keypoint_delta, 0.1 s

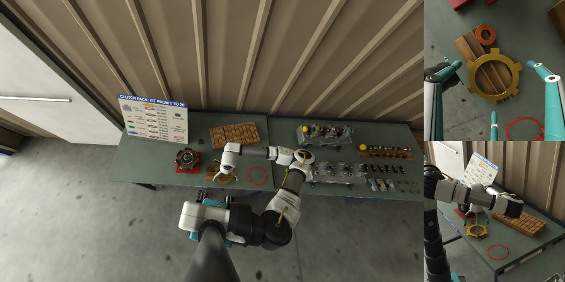R 88 1074 251, 0 100 0, 86 0 50, 172, tips 0 -93 200, 80 46 200, -80 46 200. Base. Camera 1114, 0 91 42, 100 0 0

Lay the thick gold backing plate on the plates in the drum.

R496515501501499506498500493t500500500i500500500m500500500 B500500500
